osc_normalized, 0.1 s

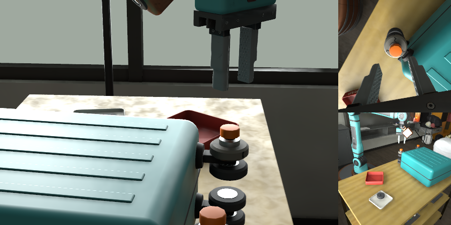R 597 140 244, 0 0 -100, 75 66 0, 42. Camera 717 856 463, -4 -94 -35, -100 5 0

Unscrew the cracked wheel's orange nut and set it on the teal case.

[0.003, 0.001, -0.044, 0.000, 0.000, 0.000, 0.25]
